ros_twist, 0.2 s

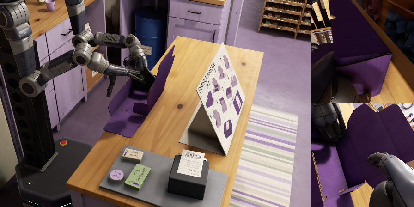R 511 -127 1019, 35 -6 -94, 72 66 22, 96, tips 13 -28 114, 21 122 114, 4 123 115, -13 123 111, -28 116 93. L 566 86 937, 83 -2 -56, 2 100 -1, 31, tips 13 -27 123, 20 -77 125, 3 -70 125, -12 -68 122, -27 -70 109. Base. Camera 983 -1215 1810, -24 77 -59, 94 33 4

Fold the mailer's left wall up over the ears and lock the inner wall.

right_twist: {linear: {x: -0.003, y: 0.005, z: -0.004}, angular: {x: 0.16, y: 0.08, z: -0.47}}
right_gripper: {position: 0.096}
right_thumb: {thumb_x: 0.000, thumb_y: 0.000, thumb_z: 0.000}
right_index: {index_x: 0.000, index_y: 0.000, index_z: 0.000}
right_middle: {middle_x: 0.000, middle_y: 0.000, middle_z: 0.000}
right_ring: {ring_x: 0.000, ring_y: 0.000, ring_z: 0.000}
right_little: {little_x: 0.000, little_y: 0.000, little_z: 0.000}
left_twist: {linear: {x: 0.000, y: 0.000, z: 0.000}, angular: {x: 0.00, y: 0.00, z: 0.00}}
left_gripper: {position: 0.016}
left_thumb: {thumb_x: 0.000, thumb_y: 0.000, thumb_z: 0.000}
left_index: {index_x: 0.000, index_y: 0.000, index_z: 0.000}
left_middle: {middle_x: 0.000, middle_y: 0.000, middle_z: 0.000}
left_ring: {ring_x: 0.000, ring_y: 0.000, ring_z: 0.000}
left_little: {little_x: 0.000, little_y: 0.000, little_z: 0.000}
cmd_vel: {linear: {x: 0.000, y: 0.000}, angular: {z: 0.00}}
